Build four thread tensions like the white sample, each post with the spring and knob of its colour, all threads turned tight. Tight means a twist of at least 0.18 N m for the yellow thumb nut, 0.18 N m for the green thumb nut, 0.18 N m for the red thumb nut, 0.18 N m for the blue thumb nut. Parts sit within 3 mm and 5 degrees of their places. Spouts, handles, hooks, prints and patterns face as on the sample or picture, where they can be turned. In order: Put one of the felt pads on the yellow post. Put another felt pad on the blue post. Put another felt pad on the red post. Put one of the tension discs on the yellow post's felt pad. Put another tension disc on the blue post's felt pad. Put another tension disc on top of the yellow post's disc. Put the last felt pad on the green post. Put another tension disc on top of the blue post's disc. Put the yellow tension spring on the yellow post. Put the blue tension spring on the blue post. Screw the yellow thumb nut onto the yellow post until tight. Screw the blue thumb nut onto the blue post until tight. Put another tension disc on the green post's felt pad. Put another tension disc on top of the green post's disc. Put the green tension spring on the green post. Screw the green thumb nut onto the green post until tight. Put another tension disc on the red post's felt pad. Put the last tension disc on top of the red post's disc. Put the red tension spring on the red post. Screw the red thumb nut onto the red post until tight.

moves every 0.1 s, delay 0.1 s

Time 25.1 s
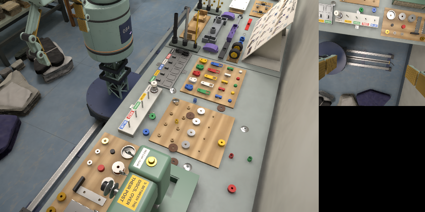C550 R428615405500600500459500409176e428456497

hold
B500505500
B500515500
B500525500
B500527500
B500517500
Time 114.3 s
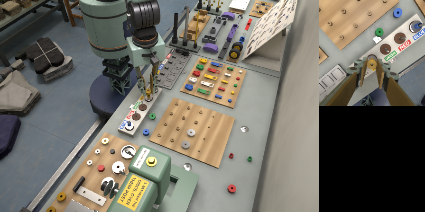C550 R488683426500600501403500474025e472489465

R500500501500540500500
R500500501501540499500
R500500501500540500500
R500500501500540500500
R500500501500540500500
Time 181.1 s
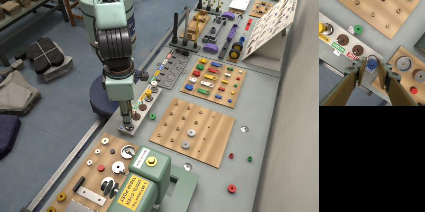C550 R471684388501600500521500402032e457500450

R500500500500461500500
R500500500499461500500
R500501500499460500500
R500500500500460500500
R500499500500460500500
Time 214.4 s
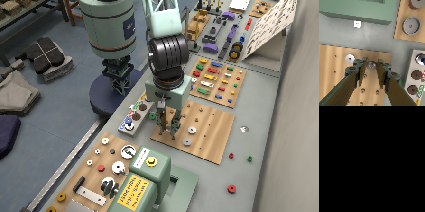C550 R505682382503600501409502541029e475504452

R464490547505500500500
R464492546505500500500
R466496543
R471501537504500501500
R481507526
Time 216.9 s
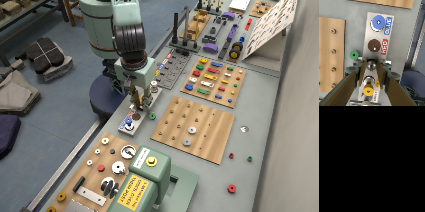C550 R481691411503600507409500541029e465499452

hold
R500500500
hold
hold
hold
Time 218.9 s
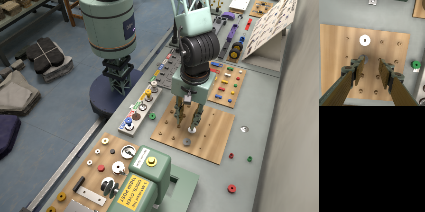C550 R529688387499600502410498543042e493512453

R510507495
R504503498498500499500
hold
R500500500499500499500
hold
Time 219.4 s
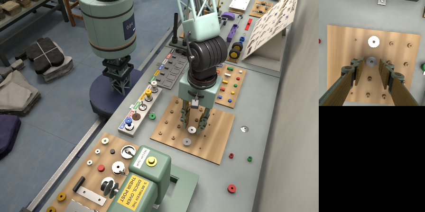C550 R533691386499600500410499543042e497516452

R500501500
R500506499
R500510499
R500510499
R500507500
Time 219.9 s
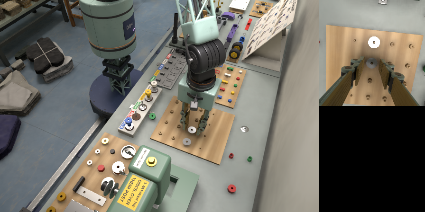C550 R532693385500600500410500543042e497517451

hold
hold
hold
R500500500500500500483
hold
hold
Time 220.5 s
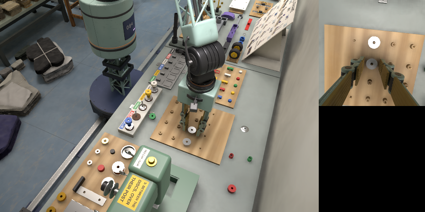C550 R532695385500600500410500543042e497518450

hold
hold
hold
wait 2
R500491500
R497482501
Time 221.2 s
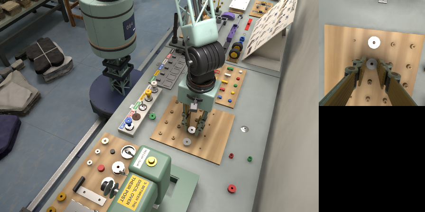C550 R532694385500600500410500543030e497518450

R486480508
R474486515
R462487522
R454486526
R450487528
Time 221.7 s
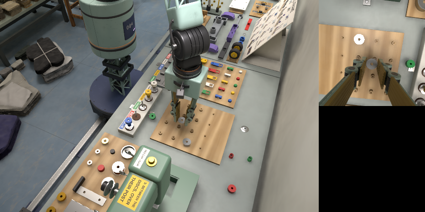C550 R520685392501600499410501543030e490507455

R450489528
R451490528
R451490528
R455493526
R461497522
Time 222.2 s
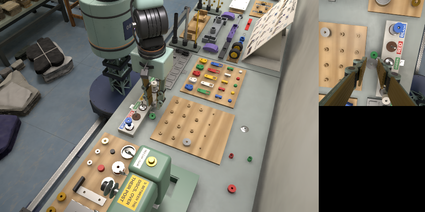C550 R493679407502600498410502543030e473493461

R473503516
R484506510
R493506503
hold
hold
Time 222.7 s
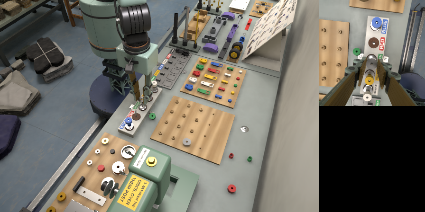C550 R482681413500600500410500543030e466490462

R501500500
hold
R500501500
R500502499
R500504499
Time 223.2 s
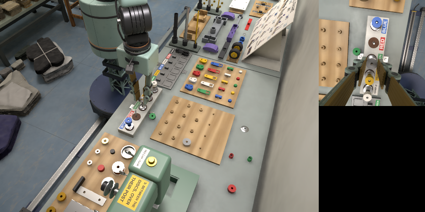C550 R482681413500600500410500543030e467490462

R500504500
R500504500
R500505500
R500509500
R500512500
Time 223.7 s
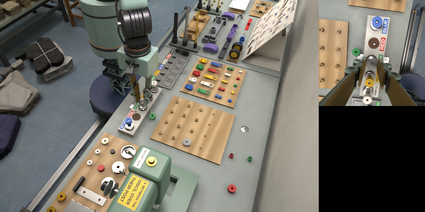C550 R482684413500600500410500543030e467492460

R500514500
R500514500
R500510500
R500506500
R500503500
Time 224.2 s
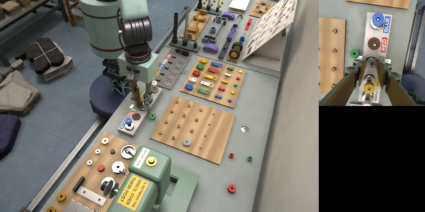C550 R482690413500600500410500543030e468496456

hold
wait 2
R500500500500500500510
R500500500500500500506
hold
hold
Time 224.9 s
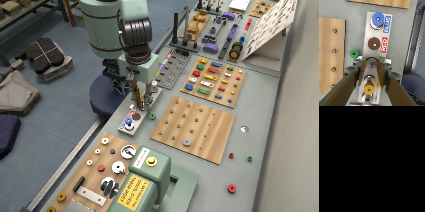C550 R482691413500600500410500543035e469497455

R500494500
R500482500
R504473498500499500500
R510472495500496500500
R523480487500492500500
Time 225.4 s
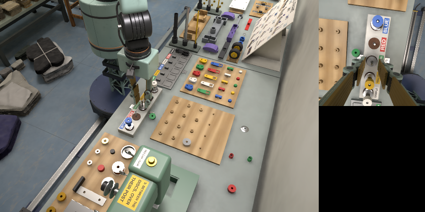C550 R483684412500600500409500542037e468492460

R539489477500486499500
R551498470500481499500
R555503468500477499500
R555505468499475499500
R556507468498473498500
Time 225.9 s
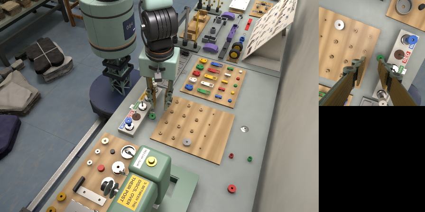C550 R504678401500600500401500515037e478495460

R555509468498472497500
R555509468497471497500
R556509468497470497500
R556509468497470497500
R555511467497471497500
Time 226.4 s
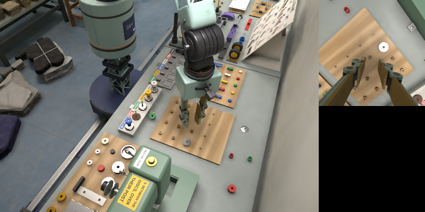C550 R537683382502600500410502457037e497515453

R555511467496472497500
R555511468496473497500
R554511468496475497500
R553511469496478497500
R549511472496481497500
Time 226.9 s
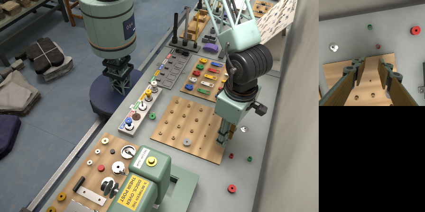C550 R563687367503600499438502422037e509533448

R540510477497486497500
R528511483497491498500
R516508490497495498500
R507504496
R501501498
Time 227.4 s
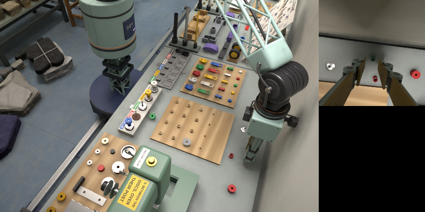C550 R582692356505600498458500409037e519552444

hold
hold
hold
R500506500500500499491
R500512500
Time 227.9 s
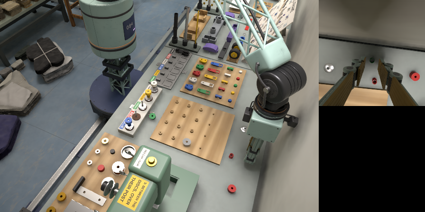C550 R582692356506600497458500409037e518551444

R500513500
R500509500
R500506500
R500505500
hold
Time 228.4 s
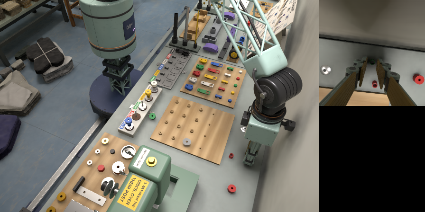C550 R582698356507600497458500409028e519555443

hold
hold
R500500499500500500483
hold
hold
hold
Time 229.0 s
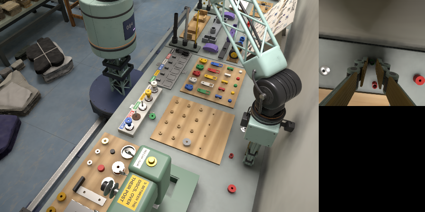C550 R582698356507600497458500409018e519555443

hold
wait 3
R497491502
R493482505
R479479512500500501500
R464483520
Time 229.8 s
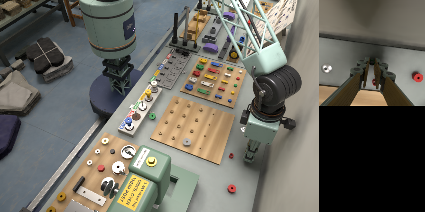C550 R581694357507600497458500409013e518550444

R454486527501500501500
R450487529
R449490530502500502500
R448490530
R449490531503500503500
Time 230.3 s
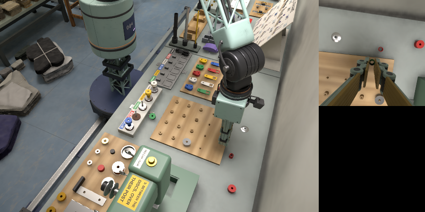C550 R554686372507600495458499409013e502520451

R449491531
R449492530503500503500
R449492530503500503500
R449493530503500503500
R449493530503500503500
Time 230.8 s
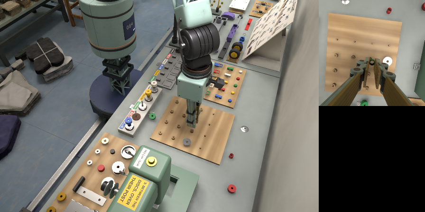C550 R529682386505600496458499409013e490506456

R448494530503500503500
R449494530503500503500
R449495530503500503500
R449496530
R453498527502500503500
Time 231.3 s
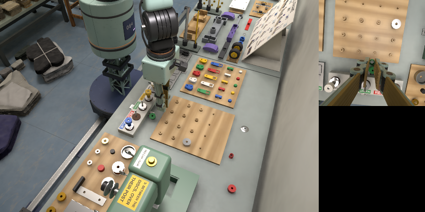C550 R501679402503600498458499409013e475493461

R459499524
R471503517
R482507510
R492506504
hold
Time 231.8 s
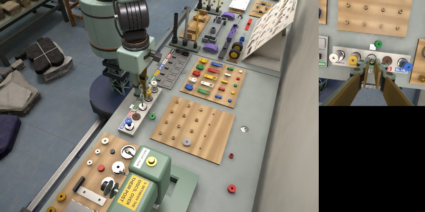C550 R481680413502600499458500409013e465488463

hold
hold
R501502500
R501503500
R501506500
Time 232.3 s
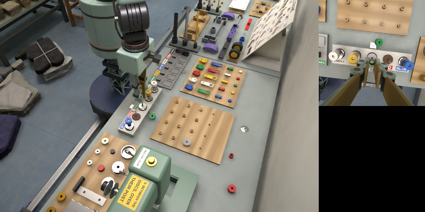C550 R481680413501600500458500409013e466489462

R500509500
R500514500
R500517500
R500515500
R500511500
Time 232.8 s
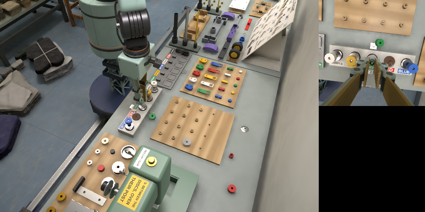C550 R481686413500600500458500409013e467493459

hold
R500501500
hold
hold
R500500500500500500515
hold
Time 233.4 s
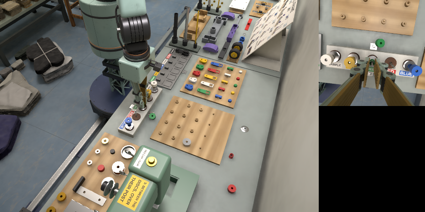C550 R481689413500600500458500409013e468495457

hold
hold
R500498500
R500488500
R501478499501500500500
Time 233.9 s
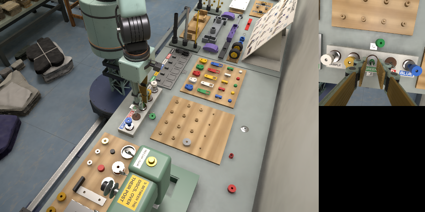C550 R481688413500600500458500409028e467495457

R504476493504499499500
R509483486507498498500
R515493478512498496500
R519503473517497493500
R518517474519496492500
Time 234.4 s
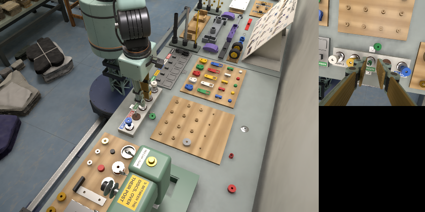C550 R485679408503600509460510409028e465493458

R514526480517497491500
R509528489513498492500
R504524495508499494500
R501514499
hold
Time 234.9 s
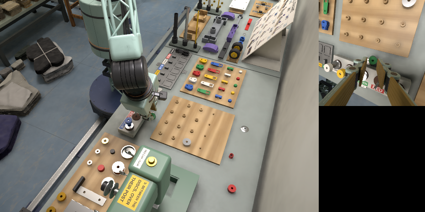C550 R492690399513592538468540414028e464519437

hold
hold
R501501500500500500505
hold
R500500500
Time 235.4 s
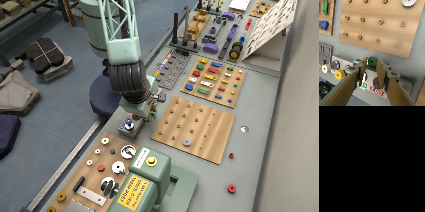C550 R492691399514592537468539414028e464519437

hold
R500501500
R502506501
R502510503
R502510504
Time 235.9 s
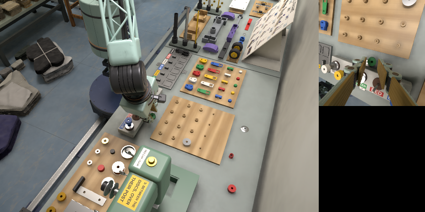C550 R492692399513592537468539414033e464519437

R501508503
R501506502
R501504501
R500502501
hold
